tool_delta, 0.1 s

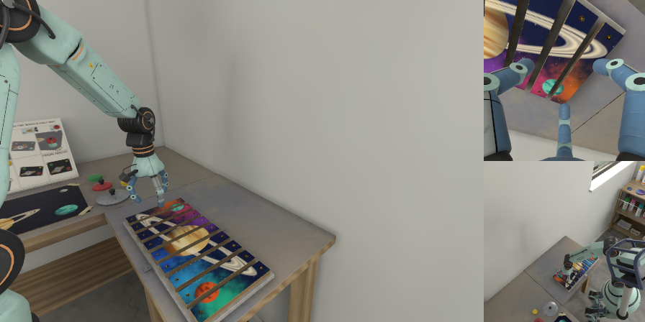R -285 384 668, 3 100 5, -65 -2 76, 82, tips 0 -50 147, 42 24 147, -42 24 147. Base. Camera 485, 0 37 93, 100 1 0

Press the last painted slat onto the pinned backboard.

R497501448490484500527t500487500i512507500m488507500
